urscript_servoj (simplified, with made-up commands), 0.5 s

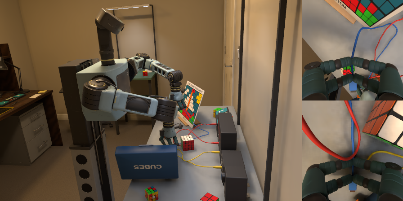R joints 72 -11 -113 82 -105 70 -30, 294 119 0, -2 -2 -100, 63 -77 0, 0, tips 19 -5 109, 19 8 109, -19 7 108, -19 -7 108. L joints 102 91 -117 135 -101 79 15, 326 322 134, 0 0 -100, 87 -50 0, 0, tips 19 5 110, 19 -7 110, -19 -6 109, -19 7 109. Torso joints 719. Base. Camera 458 -1090 701, -19 93 -32, 98 17 -8
right: servoj([1.2552, -0.1856, -1.9687, 1.4398, -1.8263, 1.2283, -0.5256])
right: rq_move(255)
right: set_thumb([0.019, -0.005, 0.109])
right: set_index([0.019, 0.008, 0.109])
right: set_middle([-0.019, 0.007, 0.108])
right: set_ring([-0.019, -0.007, 0.108])
left: servoj([1.7755, 1.5837, -2.0491, 2.3480, -1.7663, 1.3785, 0.2612])
left: rq_move(255)
left: set_thumb([0.019, 0.005, 0.110])
left: set_index([0.019, -0.007, 0.110])
left: set_middle([-0.019, -0.006, 0.109])
left: set_ring([-0.019, 0.007, 0.109])
set_torso([0.719])
set_base([0.000, 0.000, 0.0000])

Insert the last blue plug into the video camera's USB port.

right: servoj([1.3578, -0.1171, -1.8839, 1.6153, -1.7736, 1.3140, -0.4223])
right: set_thumb([0.019, -0.001, 0.106])
right: set_index([0.019, 0.001, 0.105])
right: set_middle([-0.019, 0.002, 0.105])
right: set_ring([-0.019, -0.002, 0.105])
left: servoj([1.7912, 1.5509, -2.0258, 2.3526, -1.7322, 1.4013, 0.3756])
left: set_thumb([0.019, 0.000, 0.106])
left: set_index([0.019, 0.000, 0.105])
left: set_middle([-0.019, -0.001, 0.104])
left: set_ring([-0.019, 0.002, 0.105])
